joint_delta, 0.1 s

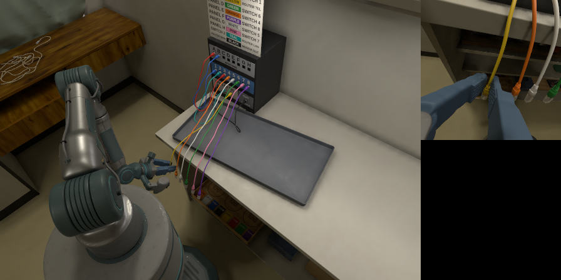R joints -64 80 121 -120 61 26, 363 249 663, 78 -12 -62, -19 -98 -4, 10. Torso joints 221. Base. Camera 61 -424 1681, 40 50 -77, 70 -71 -9

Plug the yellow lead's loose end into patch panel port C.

R482426513643445520490 B500500500
